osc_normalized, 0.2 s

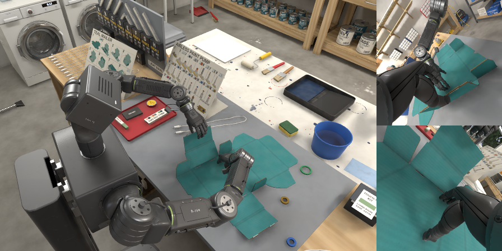R 569 39 13, 1 1 -100, 8 100 2, 81, tips 13 -8 103, 18 88 105, 3 90 104, -10 90 102, -24 88 86. L 500 180 156, 10 -13 -99, -13 98 -14, 39, tips 12 -12 104, 17 -63 105, 3 -63 105, -11 -64 103, -23 -66 92. Base. Camera 9 -597 1089, 36 62 -69, 86 -51 0

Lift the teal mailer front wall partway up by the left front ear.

[0.000, 0.000, 0.000, 0.000, 0.000, 0.000, -1.00, 0.000, 0.000, 0.000, 0.000, 0.000, 0.000, -0.006, -0.003, 0.006, 0.000, 0.000, 0.000, 0.000, 0.000, 0.000, -0.216, -0.128, -0.012, 0.116, -0.179, -0.038, 0.04, 0.000, 0.000, 0.000, 0.000, 0.000, 0.000, 0.000, 0.000, 0.000, 0.000, 0.000, 0.000, 0.000, 0.000, 0.000, 0.000, 0.000, 0.000]
